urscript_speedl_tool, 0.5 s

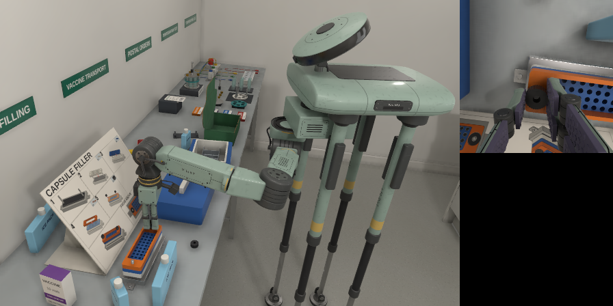R -198 731 866, 0 100 0, -2 0 -100, 24. Base. Camera 820, 3 48 88, 100 -6 0

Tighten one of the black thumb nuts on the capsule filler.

speedl(in_tool([0.000, 0.000, 0.000, 0.00, 0.00, -1.77]), a=5)
rq_move(173)
set_base([0.000, 0.000, 0.000])
